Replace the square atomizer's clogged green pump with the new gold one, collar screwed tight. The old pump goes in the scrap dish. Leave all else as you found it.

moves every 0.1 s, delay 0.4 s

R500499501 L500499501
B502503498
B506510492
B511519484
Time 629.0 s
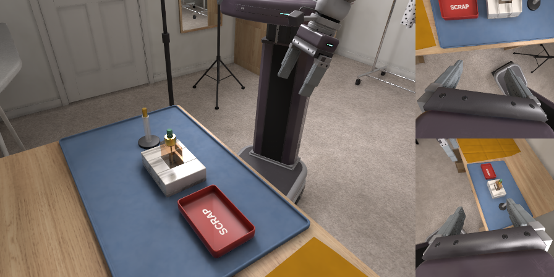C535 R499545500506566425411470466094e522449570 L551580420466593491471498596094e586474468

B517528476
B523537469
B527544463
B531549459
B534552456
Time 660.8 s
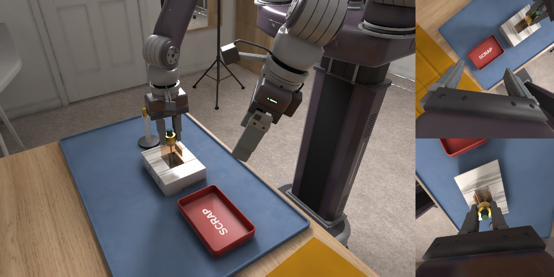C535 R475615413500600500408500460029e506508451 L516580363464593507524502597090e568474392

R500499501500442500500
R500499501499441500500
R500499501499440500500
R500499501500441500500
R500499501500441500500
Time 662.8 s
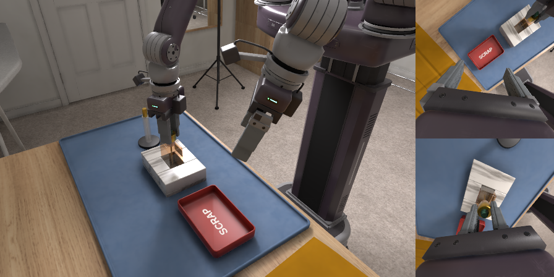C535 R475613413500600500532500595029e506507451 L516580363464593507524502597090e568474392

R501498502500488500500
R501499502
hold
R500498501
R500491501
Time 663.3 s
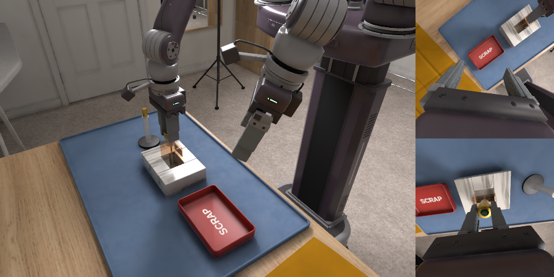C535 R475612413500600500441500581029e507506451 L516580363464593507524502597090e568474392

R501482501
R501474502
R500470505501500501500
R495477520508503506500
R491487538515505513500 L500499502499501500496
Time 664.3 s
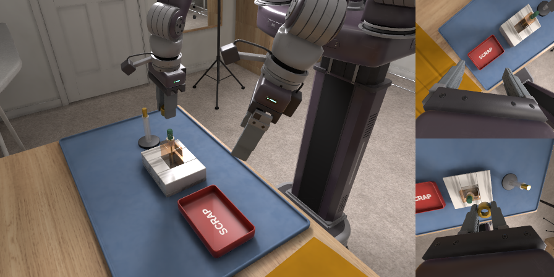C535 R473598424487598514445481581029e510494454 L515580363464593507526503597086e568474392

R487522559503501515500e489517513 L480501526484542509491e497506506
R489527557497503511500e491510508 L480502527483543510500e495510513
R490530554492506507500 L480503527482543509491
R492535552488509503500 L480504527482542509500
R493536550485511502500 L480504527481542510500
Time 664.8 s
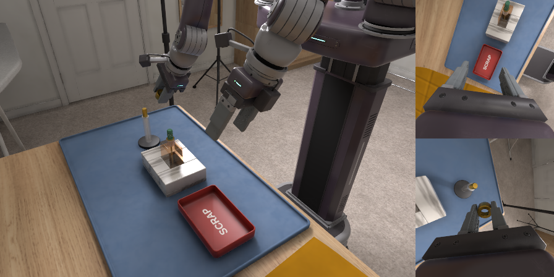C535 R464605458454581537464445576029e511495458 L507580373459590510573526563061e566476397

R495533543484512501500 L480505526481542510500
R496529535485512501500 L481506526480542510500
R498521524489510500500 L481508525480541511500
R500513515493506500500 L481508525479540511497
R501506507496503500500 L481509525478540511497
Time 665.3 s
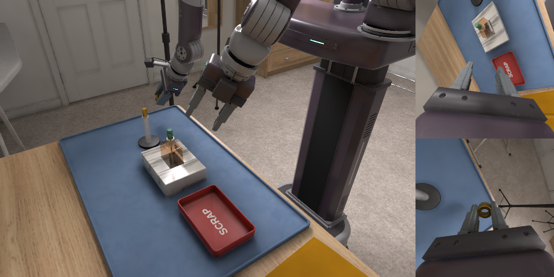C535 R458623485452583529482458589029e499506473 L495583388453587514585549480052e564482404

R501502503 L481510525478540511500
L481511524478540511500
L482512524477538511500
L484513521479534510500
L487513517483528509500
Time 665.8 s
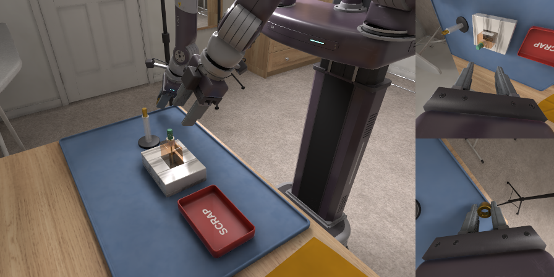C535 R457631494455587522494473596029e495513486 L484588402449584517531537413049e561491411

L493514510490516505500
L498513503497505502500
L501509500
L502504499
Le497499499
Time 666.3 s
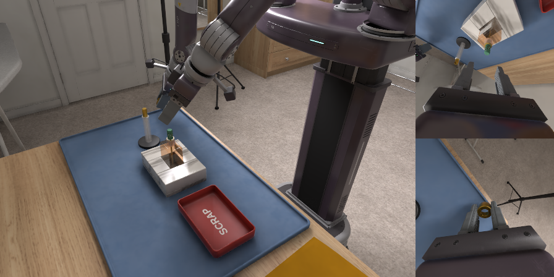C535 R457632495455587522494473596029e495514487 L475595413446582519471503404049e558503417

hold
hold
hold
L501499500
hold
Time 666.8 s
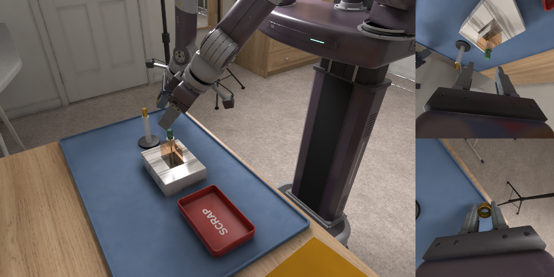C535 R457631495455587522494473596029e495514486 L474599413446582519467500406049e557507417

hold
hold
L502498500
R501499499
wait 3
L501504500500500500496
L501511500500500500486
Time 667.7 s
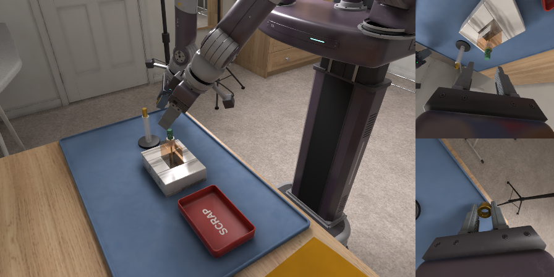C535 R457632494455587522494473596029e495514486 L474599413446582519467500406049e557507417

L500518500
L500521500500500500495
L500517499
L501511499
L501506500
L501501500499500501470
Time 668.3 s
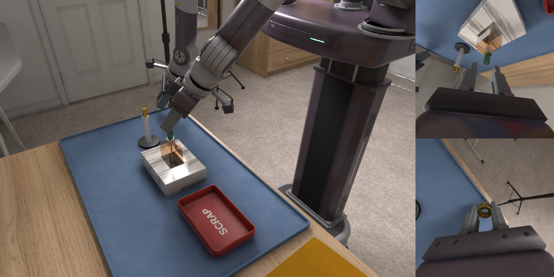C535 R457632494455587522494473596029e495514486 L474604413446582519467500406035e555510417

hold
L501499500
hold
L501498500
Re509503503 L501490500
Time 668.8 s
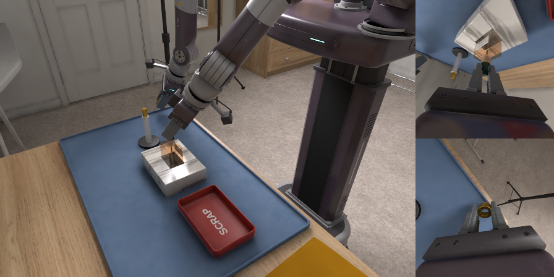C535 R457632494455587522494473596029e495514486 L474610413446582519467500406013e554516416

L502480500
R502498500 L502467501
L501457500
L500452500
L501452499502499499500
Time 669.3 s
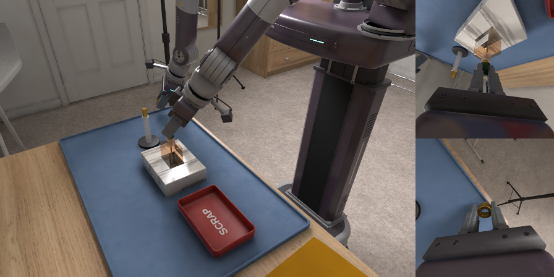C535 R457632494455587522494473596029e497514487 L474607413446582518467499405013e555514417

L506462493507491497500
L511474485513482494500
L516491478521472490500
L520507473526464488500
L521515471528461487500
